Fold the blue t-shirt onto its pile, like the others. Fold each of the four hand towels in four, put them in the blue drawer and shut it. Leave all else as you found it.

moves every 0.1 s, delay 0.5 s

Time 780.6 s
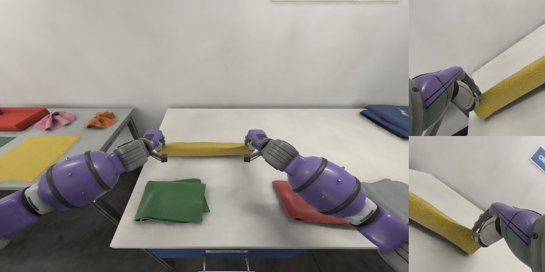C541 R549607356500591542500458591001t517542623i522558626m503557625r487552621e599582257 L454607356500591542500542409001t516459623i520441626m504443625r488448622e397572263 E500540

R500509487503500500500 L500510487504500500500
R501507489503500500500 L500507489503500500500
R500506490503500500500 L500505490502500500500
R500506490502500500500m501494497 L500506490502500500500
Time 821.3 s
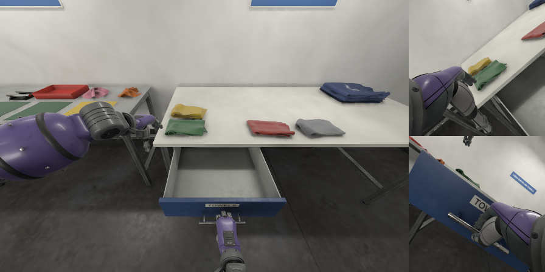C541 R516653297500587550500450587000t516541623i522556624m505556624r487558622e579604212 L452588351504598521483521404096t515512623i521395624m504394626r487393621e390551266 E500540

Rt502524488i498484492m500494497r501493497
Rt501518492i498488495m500496498r501495498
R501499498t500506498i500496499m500498500r500498499 L500500500499499500500
Rt500499500i501501500m500501500r500501500
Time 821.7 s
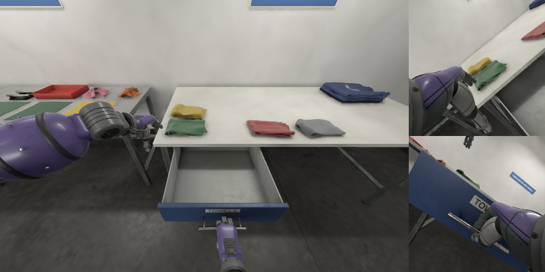C541 R516653292500587550500450587000t516541623i522555624m505556624r487558622e580603210 L452588351504598521483521404096t515512623i521395624m504394626r487393621e390551267 E500540

Rt500499500i501502500m500502500r500502500 L500500501499499500500
Rt500501500i500499500m500500499r500499500
Rt500501500i500499500m500500499r500500499 L500500501499499500500
R500500499t500499500i500502500m500502500r500503500
Rt500490499i500510499m500510500r500509500 L500500501499499500500
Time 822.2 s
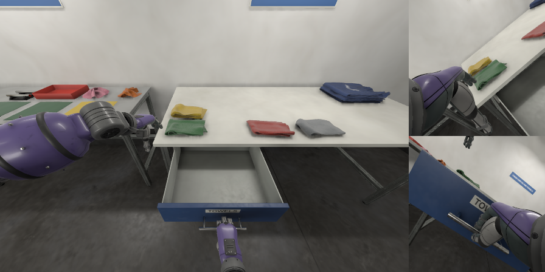C541 R516653292500587550500450587002t516539623i521556625m505556625r487558622e580603210 L452588351503598520484520403096t515512623i521395624m504394626r487393621e390551267 E500540

Rt499494500i500505500m500505501r500504500 L499500501499498500500
Rt499490500i500508500m500507500r500506500
R500500499t499492501i500506501m500506501r500505500 L499500501500499500500
R500494496m500505500 L499500501500499500500
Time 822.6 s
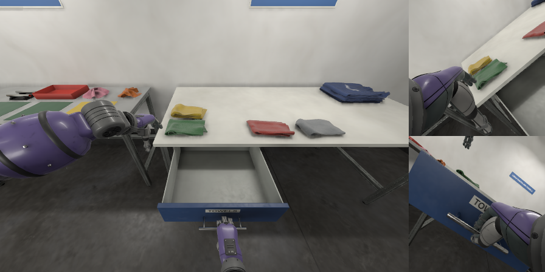C541 R516653292500587550500450587005t516538624i522558625m505559624r487560622e580603210 L452588352503598519485519403096t515512623i521395624m504394626r487393621e391551268 E500540

R500488493t500496501 L499500501499499500500
R501486491i499501500 L500500501499499500500
R500485491t500499500 L500500501499499500500
R500485492 L500500501499499501500
